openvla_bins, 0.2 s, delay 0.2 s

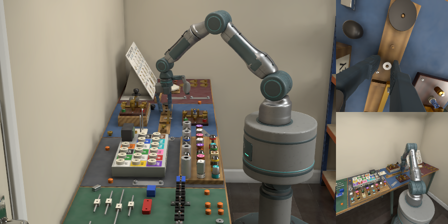R 2 -12 2684, 7 94 32, 100 -6 -6, 29. Base. Camera 1626, -1 -95 -32

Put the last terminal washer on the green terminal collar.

128 128 129 128 128 128 60 128 128 128
